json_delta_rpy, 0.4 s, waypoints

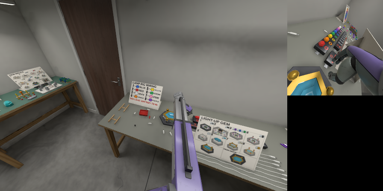R 623 -406 1006, 1 0 -100, -52 -85 -1, 34, tips 15 23 122, 24 72 123, 6 73 123, -9 32 79, -18 32 70. Base. Camera 40 155 1703, 80 -17 -57, -21 -98 0

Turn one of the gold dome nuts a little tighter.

{"arm": {"position": {"x": 1.7, "y": -2.3, "z": -1.9}, "rotation": {"roll": 0.1, "pitch": 0.1, "yaw": 0.0}, "thumb": {"thumb_x": 0.1, "thumb_y": 0.1, "thumb_z": 0.0}, "index": {"index_x": -0.3, "index_y": -0.4, "index_z": 0.0}, "middle": {"middle_x": -0.2, "middle_y": 0.3, "middle_z": -0.1}, "ring": {"ring_x": 0.1, "ring_y": 0.2, "ring_z": -0.3}, "little": {"little_x": 0.2, "little_y": 0.3, "little_z": 0.7}}, "base": {"forward": -3.1, "left": 6.1, "turn_left": -1.0}}
